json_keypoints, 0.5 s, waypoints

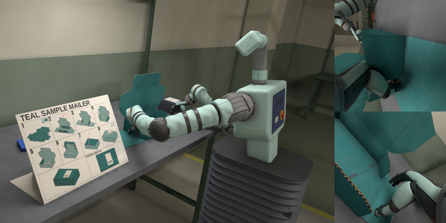R 530 -145 830, 3 1 -100, 100 -4 3, 70, tips 13 -2 104, 18 80 105, 3 81 105. L 615 183 796, 63 -6 -77, 10 99 0, 0, tips 13 -22 104, 17 -32 101, 4 -35 103. Base. Camera -279 1414 1441, 47 -82 -32, -84 -53 14
{"right": {"points": [526.1, -146.7, 949.6, 485.4, -143.5, 828.1, 575.0, -147.4, 831.1], "thumb": [12.6, -2.0, 104.5], "index": [18.1, 80.1, 105.3], "middle": [3.2, 80.6, 105.4]}, "left": {"points": [539.6, 190.8, 888.4, 616.4, 193.1, 795.7, 614.4, 173.2, 795.6], "thumb": [12.9, -22.1, 103.5], "index": [16.5, -31.6, 101.2], "middle": [3.8, -34.7, 102.7]}, "base": [0.0, 0.0, 0.000]}

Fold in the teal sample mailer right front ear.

{"right": {"points": [506.5, -108.4, 950.5, 464.2, -105.1, 829.5, 554.1, -110.4, 831.5], "thumb": [12.5, -1.2, 104.8], "index": [17.5, 80.3, 105.5], "middle": [3.4, 80.2, 105.6]}, "left": {"points": [538.6, 191.8, 881.8, 616.5, 194.3, 790.0, 614.6, 174.4, 790.0], "thumb": [21.4, -43.3, 96.4], "index": [15.5, -24.7, 97.2], "middle": [5.5, -22.3, 93.3]}, "base": [-0.2, -0.1, 0.000]}
